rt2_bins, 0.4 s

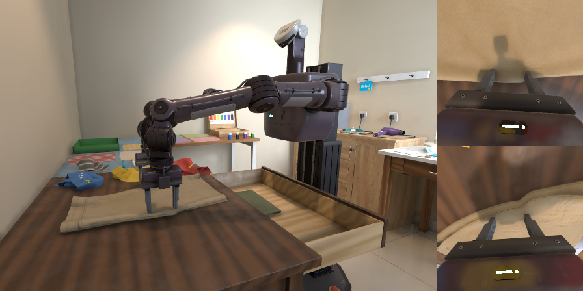R 664 -48 146, 0 23 -97, -100 0 0, 63. L 666 176 146, 0 -10 -99, -100 0 0, 66. Base. Camera 777 875 451, -38 -91 -17, -92 39 0

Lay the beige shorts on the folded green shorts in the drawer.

0 128 128 128 128 128 128 110 128 128 128 128 128 128 110 128 128 128
